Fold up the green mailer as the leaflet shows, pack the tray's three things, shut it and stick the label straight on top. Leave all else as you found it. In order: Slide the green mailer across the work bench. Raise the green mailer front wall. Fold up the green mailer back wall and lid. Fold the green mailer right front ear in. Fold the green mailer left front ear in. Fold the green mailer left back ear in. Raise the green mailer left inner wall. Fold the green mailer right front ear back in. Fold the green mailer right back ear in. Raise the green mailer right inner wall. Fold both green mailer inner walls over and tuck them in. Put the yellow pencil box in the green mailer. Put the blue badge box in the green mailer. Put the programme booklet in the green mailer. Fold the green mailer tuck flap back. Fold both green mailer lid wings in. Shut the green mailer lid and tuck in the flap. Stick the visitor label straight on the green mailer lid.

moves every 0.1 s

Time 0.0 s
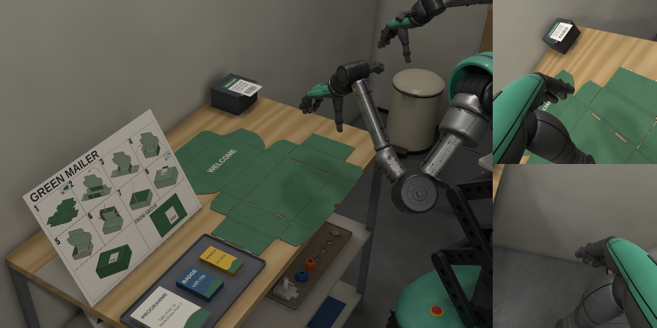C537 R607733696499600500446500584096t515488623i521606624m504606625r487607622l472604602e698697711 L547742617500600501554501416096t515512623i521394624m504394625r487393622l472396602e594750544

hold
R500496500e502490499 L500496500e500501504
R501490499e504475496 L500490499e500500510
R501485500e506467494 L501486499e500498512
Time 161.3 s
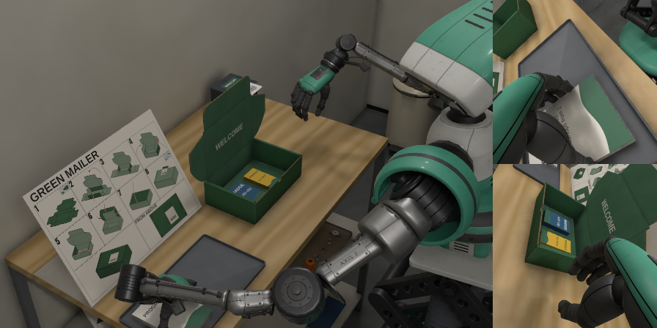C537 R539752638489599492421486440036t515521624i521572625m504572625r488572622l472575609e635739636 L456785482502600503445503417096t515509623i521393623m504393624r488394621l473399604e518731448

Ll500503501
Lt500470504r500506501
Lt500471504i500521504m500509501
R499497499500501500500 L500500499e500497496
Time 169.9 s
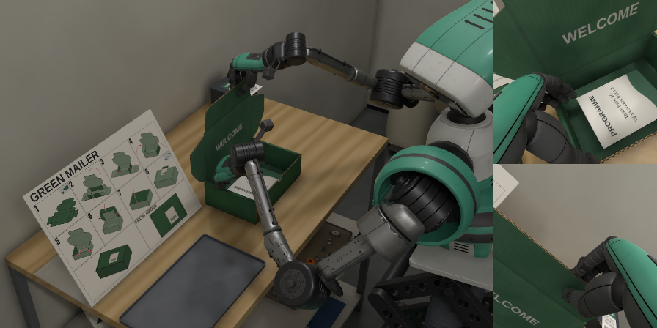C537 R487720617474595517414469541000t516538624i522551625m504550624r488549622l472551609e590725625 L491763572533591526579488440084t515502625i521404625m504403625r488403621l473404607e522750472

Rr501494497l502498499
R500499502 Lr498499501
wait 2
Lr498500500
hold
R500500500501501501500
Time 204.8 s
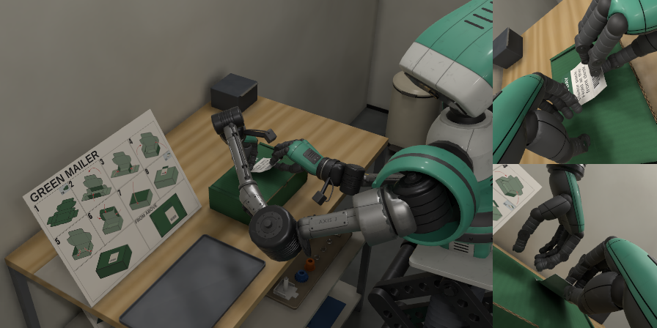C537 R513759588439561550448421533000t516542624i521553625m504553624r488551621l472552609e630773592 L494760585495600494464493407030t515475624i521431625m504431625r488430622l472428609e509729488

R506517496 L524509533501506501500
R504511497 L518512524501505501500
L511514515
L505515506500501500500
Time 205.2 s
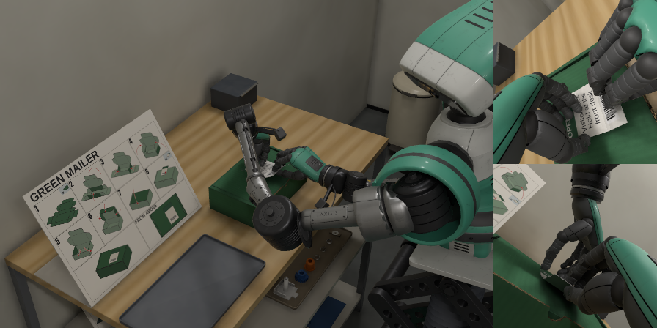C537 R514764587439561550448421533000t516542624i521553625m504553624r488551621l472552609e633773591 L500766594494600495458493409030t515475624i521431625m504431625r488430622l472428609e511730497

L501514501499500499500
L499511499497500495500
L497509499495500491500i500497501
Rt500508497i500494498r500501500l501499500 L496508498493500490500
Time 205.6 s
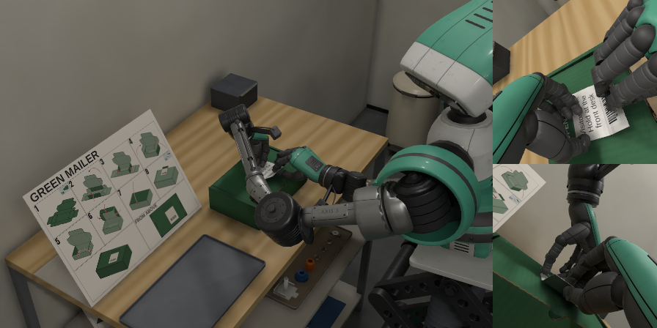C537 R515764587439561550448421533000t516541624i521553625m504553624r488551621l472552609e633773591 L501767595503600493457495410028t515475624i521434624m504431624r488430622l472428609e513730500

L497507498493500490500i500495501m500499501
Rt499508497 Li500495501m500499502
L498507497497499497500
L499507496i500501500m500498503
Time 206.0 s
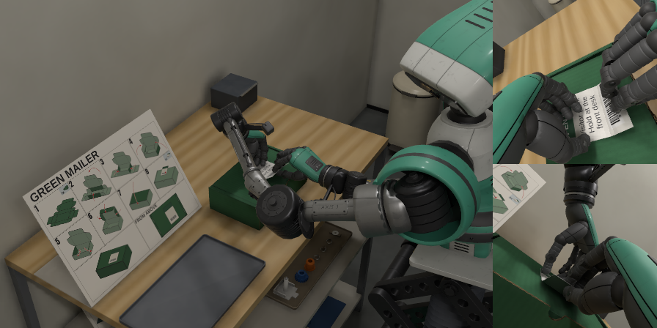C537 R515764587439561550448421533000t516541624i521553625m504553624r488552621l473551609e633773591 L501766596511599489457495410030t515475624i521429626m504432624r488431621l472428609e513729504

Lm500497503
Rt500506498i499495498m500498499 L499508496
R499497500t500502500i500498500m500499500
R498496500t500499500i500501500m500501500l500501500 Lm500496503
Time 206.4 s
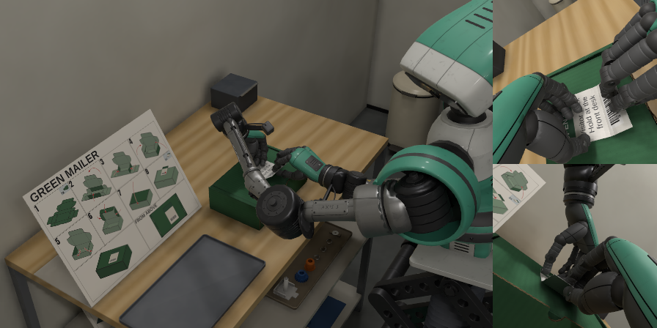C537 R514763587439561550448421533000t516540624i521553625m504553624r488552621l473551609e632773591 L501766596511599490457495410029t515475624i521431625m504432624r488430621l472428609e513729504

R498496500t500499500i500502500m500502500r500502500l500502500
R498497500t500501500i500499500m500499500r500499500l500499500
R499497500t500501499i500501500m500501500r500501500l500501500 Lm500495503r499499501
R500497500t500499499i500502500m500502500r500502500l500502500
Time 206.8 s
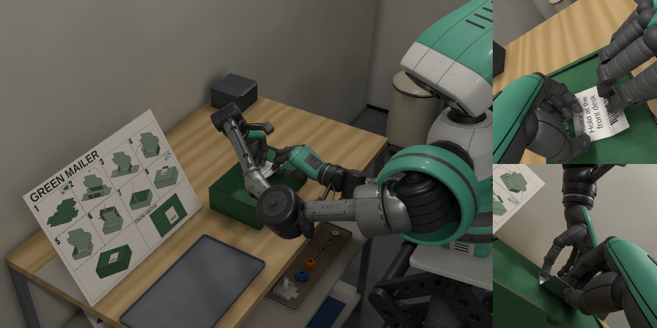C537 R514762587439561550448421533001t515538625i521553625m504553624r488552621l473551609e632773591 L500766596511599490457495410029t515475624i521431625m504432625r488430622l472428609e513729504

R504496497t500493499i500509500m500509500r500508500l500508500e501500502
R509496493t500498499i500503500m500503501r500504501l500505500e504500501
R513495490t499496499i500506500m500506501r500508501l498510500 L499508497497500500500m500494504
R515494489t499500498r500504501l500507500 L498508497
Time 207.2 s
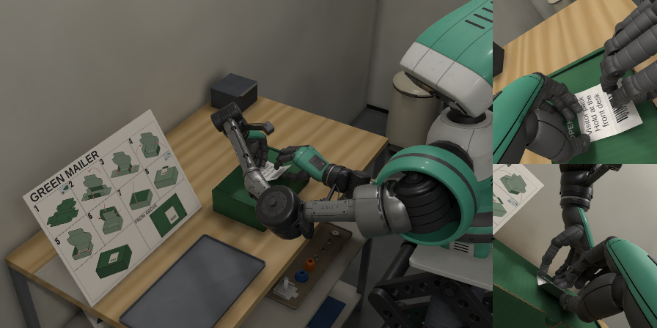C537 R517762585439561550448421533016t516529625i521560625m504560625r488560621l472560609e633773592 L501766595511599489456495410028t515475624i521431625m505434624r487432621l472428609e513729504

R515494488t499496498i500507500m500507500r500508500l500507500 Lm499491504
R515493491499499499500t499501498i500503500m500502500r500503500l501504500 Lr500497501
R517492505497497496500t499497498i500507500m500507500r500507500l500508500 Lm499488504r500496501
R519491522495495493500t498500498i500503500m500503500r500503500l500505500 L497507498m499488504
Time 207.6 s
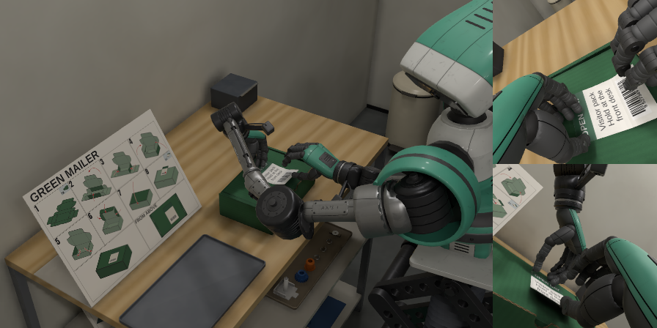C537 R523759584439563548446423533023t515527623i521565625m504565625r488565622l473567609e638772592 L501766595511599489457495410028t515475624i521431625m505434625r488431621l472428609e513729504

R518492540493493491500t500493500i500508500m500509500r500508500l500509500e524486537 L498503499m499488504
R517492551491491489500t500497501i500504500m500505500r500505500l500505500e526478549 L499498500r500497501
R517490555491490488500t501492501i500509500m500509500r500509500l500509500e527468554 L501492499m498489503
R518490554491490488500t500497501i500504500m500503500r500504500l500503500e529459555 L505488496r500501500
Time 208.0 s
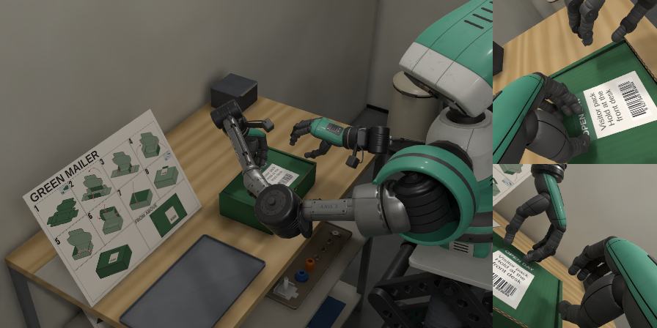C537 R531756606446578531429438533040t515519624i521574625m504575625r488575622l472577609e649764611 L501764594511599487457493410034t515475624i521431625m503423628r487428623l472428609e513728504

R519489553491490488500t500493501i500508500m500507500r500507500l500507500 L514489490m500500499r500502499
R519490549491490489500t500491500i500509500m500509500r500509500l501507500 L522493484m501507498
R512492531494494493500t500492500 L525495481m501508497
R505497511l500504500 L524496482m501506498
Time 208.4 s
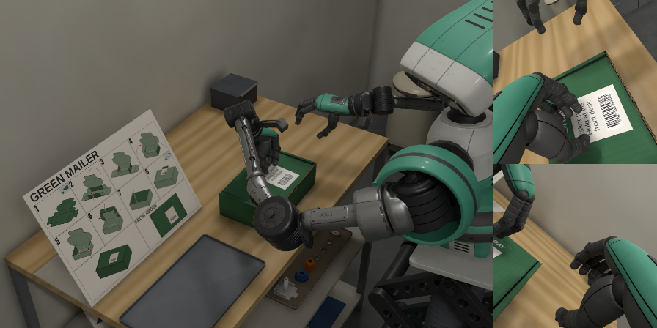C537 R537753621453586518419450529056t515512624i521583625m504583625r488583622l473584609e660743629 L508761589510599487457493410032t515476624i521431625m504428626r487430622l472428609e512731497

Rl500503500 L515498488
R500501499 L505499495m500501500
Rl500501500
hold
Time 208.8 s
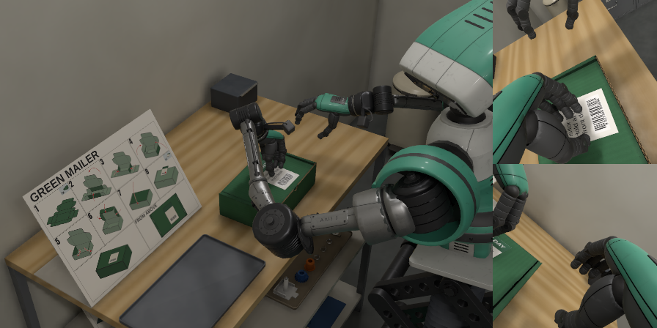C537 R538753621453587517418450529060t515509624i521584625m504584625r488585622l473587609e660743629 L512760586511599487457493410030t515476624i521431625m504430625r487430622l472428609e511732493

hold
hold
L500499500
R500500500
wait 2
L512504493500497500500
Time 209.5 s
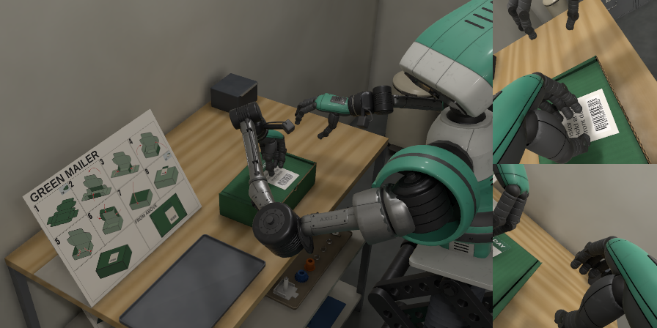C537 R537753622453587517418450530060t515509624i521584625m504584625r488585622l473587609e660743629 L512760586511599487457493410030t515476624i521431625m504430625r487430622l472428609e511732494

L522510488501494500500e500509478
L518515490
L507516495500498500500
L501513499501499502500
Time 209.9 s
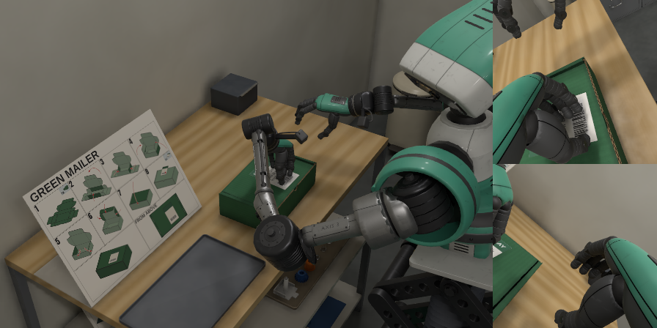C537 R538753621453587517418450529060t515509624i521584625m504584625r488585622l473587609e660743629 L518766583511599488462493408030t515476624i521431625m504430625r487430622l472428609e512735487

L501510500502500505500
L501507499503500509500
L501507498503500510500
L501507498503500509500m500497502
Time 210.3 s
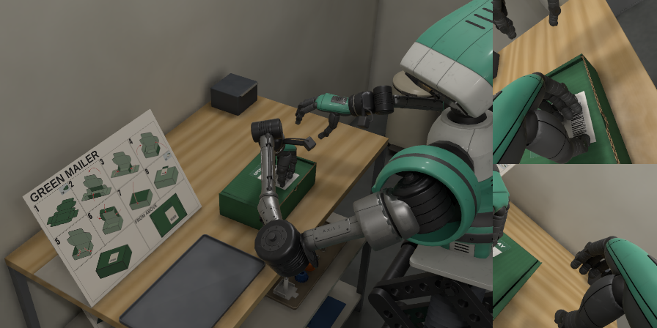C537 R538753621453587517418450529060t515509624i521584625m504584625r488585622l473587609e660743629 L519767583500600493463494407029t515476624i521431625m504433624r487430621l472428609e512736484

L500507498502500507500
Lm500497501
hold
Lm500497501
Li500498501
L498505499
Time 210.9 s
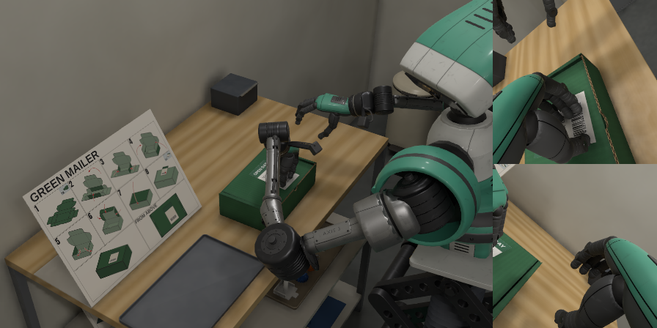C537 R538753621453587517418450530060t515509624i521584625m504584625r488585622l473587609e660743629 L519767583495600497464495407029t515475624i521432625m504431625r487430621l472428609e512736482

L498493498
L496481496499499501500t500502500i500496501m500495501r500498500l500498500
L491474487501495500500m500497500
L487477476503491499500t500503500i500498500m500499499r500498500l500498500
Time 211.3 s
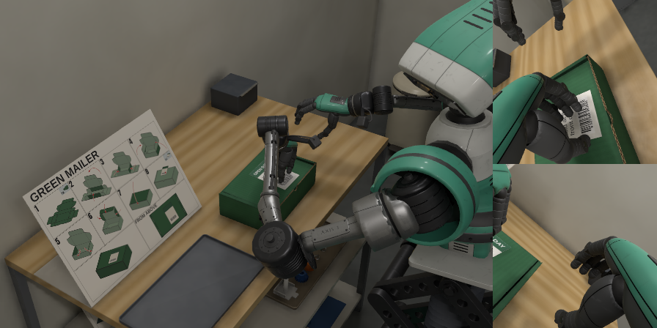C537 R537753622453587517418450530060t515509624i521584625m504584625r488585622l473587609e660743629 L517761581495600496466495406034t515477624i521428626m504427626r487428622l472426609e511734480

L481482465505487499500t500504500i500497499m500498499r500496500l500496500
L477486459507484498500t500503500i500499499m500500499r500498500l500498500
L474488457507483498500t500506500i500495500m500495500r500494500l500494500
L474489456507483498500t500503500i500498500m500498500r500498500l500498500
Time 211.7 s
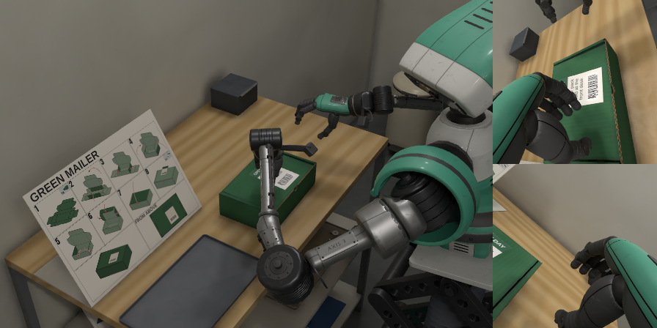C537 R537753621453587517418450529060t515509624i521584625m504584625r488585622l473587609e660743629 L508754564496600504488504401040t515481624i521426625m504426625r487425622l472423609e513731459

L475489456507482498500t500507500i500493500m500493500r500493500l500494500
L476488456507482498500t500502500i500498500m500498500r500498500l500498500
L475488456507483498500t500507500i500493500m500493500r500493500l501496500
L476489459506484498500i500495500l501496500
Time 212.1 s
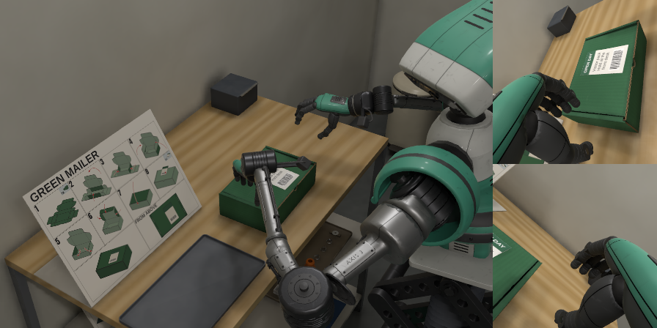C537 R537753621453587517418450529060t515509624i521584625m504584625r488585622l473587609e660743629 L498749546496599514514515402051t514486624i521420625m504420625r487420622l472418609e522721436

L485494475503490499500
L495498491l500497500
hold
L499500501500500500500
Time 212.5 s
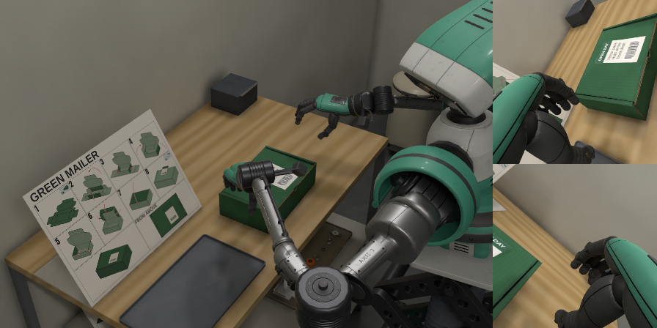C537 R538753622453587517418450530060t515509624i521584625m504584625r488585622l473587609e660743629 L494747540496598517522517404059t514490624i521416625m504416625r487416622l473413609e526713429

hold
hold
hold
hold
